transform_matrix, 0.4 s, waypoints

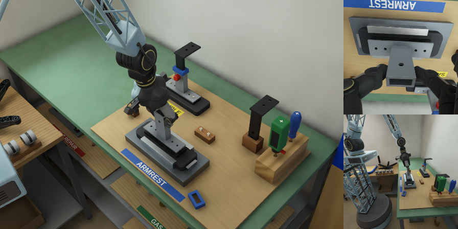R 624 -18 1011, 22 4 -98, -15 99 1, 39, tips 0 -33 175, 30 97 176, 0 30 178, -30 97 176. Camera 186 -782 1872, 38 61 -70, 81 -58 -6
matrix: -0.965 -0.148 0.218 0.624 -0.143 0.989 0.039 -0.018 -0.222 0.006 -0.975 1.011; gripper: 0.039; thumb: 0.000 -0.033 0.175; index: 0.030 0.097 0.176; middle: 0.000 0.030 0.178; ring: -0.030 0.097 0.176

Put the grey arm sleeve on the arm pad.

matrix: -0.965 -0.149 0.218 0.624 -0.144 0.989 0.038 -0.017 -0.221 0.006 -0.975 1.008; gripper: 0.024; thumb: 0.000 -0.009 0.168; middle: 0.000 -0.007 0.163
